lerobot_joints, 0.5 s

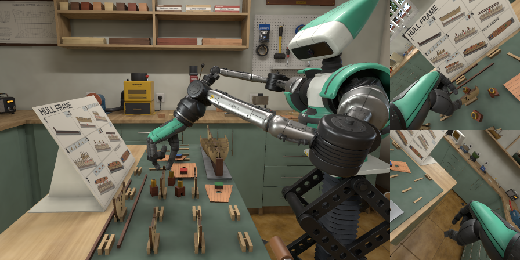R joints 126 78 -109 88 100 -63 -9, 547 -438 173, 0 0 -100, 96 28 0, 5, tips 15 33 124, 16 61 125, 6 43 74, -10 40 66, -22 39 60. L joints 68 59 -51 102 54 -78 42, 582 288 100, 0 0 -100, -99 -10 0, 5, tips 15 -32 124, 16 -61 126, 7 -44 74, -10 -40 66, -21 -39 59. Torso joints 241. Base. Camera 442 970 335, 8 -98 -19, -100 -8 1
{"right_j1.pos": 126.5, "right_j2.pos": 78.5, "right_j3.pos": -109.5, "right_j4.pos": 87.7, "right_j5.pos": 100.4, "right_j6.pos": -62.6, "right_j7.pos": -8.7, "right_grip.pos": 5, "right_thumb_x.pos": 14.8, "right_thumb_y.pos": 32.8, "right_thumb_z.pos": 124.1, "right_index_x.pos": 15.9, "right_index_y.pos": 61.3, "right_index_z.pos": 125.2, "right_middle_x.pos": 6.5, "right_middle_y.pos": 43.5, "right_middle_z.pos": 73.8, "right_ring_x.pos": -9.9, "right_ring_y.pos": 40.1, "right_ring_z.pos": 66.2, "right_little_x.pos": -21.5, "right_little_y.pos": 39.0, "right_little_z.pos": 59.7, "left_j1.pos": 68.0, "left_j2.pos": 58.7, "left_j3.pos": -50.8, "left_j4.pos": 102.3, "left_j5.pos": 53.6, "left_j6.pos": -78.2, "left_j7.pos": 41.8, "left_grip.pos": 5, "left_thumb_x.pos": 15.1, "left_thumb_y.pos": -32.4, "left_thumb_z.pos": 124.2, "left_index_x.pos": 16.0, "left_index_y.pos": -60.7, "left_index_z.pos": 125.5, "left_middle_x.pos": 6.6, "left_middle_y.pos": -43.6, "left_middle_z.pos": 73.8, "left_ring_x.pos": -10.0, "left_ring_y.pos": -40.2, "left_ring_z.pos": 65.7, "left_little_x.pos": -20.9, "left_little_y.pos": -39.3, "left_little_z.pos": 59.4, "t1.pos": 241.2, "forward.pos": 0.0, "left.pos": 0.0, "turn_left.pos": 0.0}

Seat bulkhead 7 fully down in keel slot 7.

{"right_j1.pos": 126.4, "right_j2.pos": 78.4, "right_j3.pos": -109.5, "right_j4.pos": 87.7, "right_j5.pos": 100.4, "right_j6.pos": -62.6, "right_j7.pos": -8.7, "right_grip.pos": 5, "right_thumb_x.pos": 15.2, "right_thumb_y.pos": 32.1, "right_thumb_z.pos": 124.1, "right_index_x.pos": 15.4, "right_index_y.pos": 61.0, "right_index_z.pos": 124.6, "right_middle_x.pos": 6.4, "right_middle_y.pos": 43.5, "right_middle_z.pos": 74.0, "right_ring_x.pos": -10.0, "right_ring_y.pos": 40.2, "right_ring_z.pos": 65.7, "right_little_x.pos": -21.4, "right_little_y.pos": 39.1, "right_little_z.pos": 59.7, "left_j1.pos": 67.2, "left_j2.pos": 59.0, "left_j3.pos": -51.1, "left_j4.pos": 102.2, "left_j5.pos": 52.3, "left_j6.pos": -77.5, "left_j7.pos": 42.6, "left_grip.pos": 5, "left_thumb_x.pos": 15.0, "left_thumb_y.pos": -33.1, "left_thumb_z.pos": 124.2, "left_index_x.pos": 15.9, "left_index_y.pos": -60.7, "left_index_z.pos": 125.5, "left_middle_x.pos": 6.6, "left_middle_y.pos": -43.6, "left_middle_z.pos": 73.9, "left_ring_x.pos": -10.1, "left_ring_y.pos": -40.2, "left_ring_z.pos": 65.7, "left_little_x.pos": -21.4, "left_little_y.pos": -39.2, "left_little_z.pos": 58.9, "t1.pos": 241.2, "forward.pos": 0.1, "left.pos": 0.2, "turn_left.pos": 0.0}
